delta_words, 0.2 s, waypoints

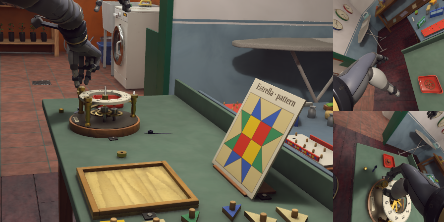R -233 307 1326, -1 100 0, 25 0 97, 29, tips 14 26 124, 24 68 125, 6 71 126, -10 41 58, -22 41 53. L -175 121 1622, 0 100 0, -83 0 -56, 96, tips 15 12 123, 21 -106 124, 4 -106 125, -13 -107 122, -28 -104 102. Base. Camera 1230, 1 28 96, 100 -5 0

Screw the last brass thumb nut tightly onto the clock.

R right 15 up 12 near 26 ccw 5 open 3t501498500i500502500m500499500r500500504l500500503 L right 0 B500500500
